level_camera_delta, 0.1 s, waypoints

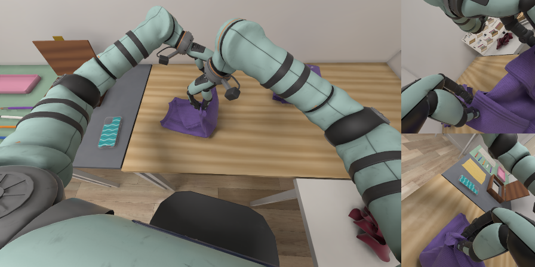R -9 358 287, 13 99 -3, -96 13 23, 1, tips 14 35 103, 18 48 105, 4 48 105. L 24 357 418, 31 95 -8, -92 31 22, 0, tips 14 -34 104, 18 -48 105, 1 -46 105. Base. Head 15 52. Camera 537, -4 88 48, 100 4 0

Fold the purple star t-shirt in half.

R476506506501500504499t504531481i498477488m500489494 L476506506500500499499t505464478i498524487m503511494
